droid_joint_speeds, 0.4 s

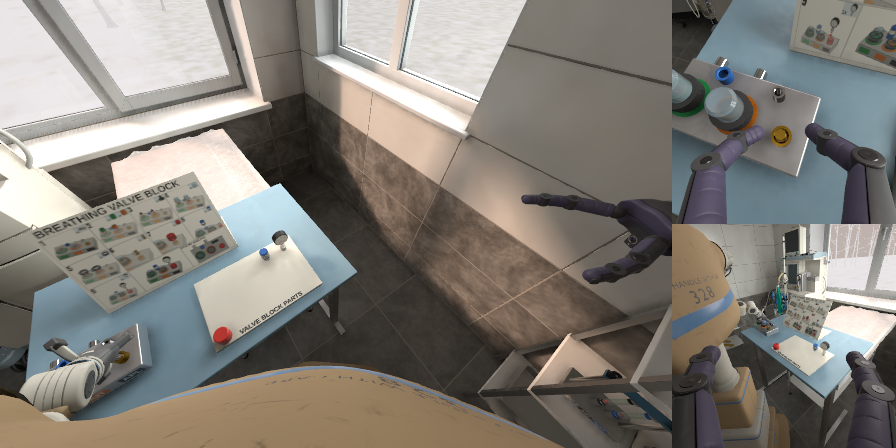R joints 21 78 -8 100 -70 66 132, 300 -304 470, -1 98 -19, 99 -2 -12, 126, tips 0 -74 146, 0 74 147. L joints -45 6 29 120 6 -53 133, 142 561 106, 30 53 -79, 87 -50 0, 41, tips 0 30 146, 0 -28 147. Torso joints 755. Base. Camera 87 4 728, 62 4 -78, 7 -100 0

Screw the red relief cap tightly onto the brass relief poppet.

[0.00, 0.00, -0.01, 0.00, 0.00, 0.00, -0.01, 0.00, 0.000, 0.000, 0.000, 0.000, 0.000, 0.000, 0.30, -0.09, -0.26, 0.30, 0.06, -0.48, 0.07, 0.57, 0.000, 0.000, 0.000, 0.000, 0.000, 0.000, 0.002, 0.000, 0.000, 0.000]
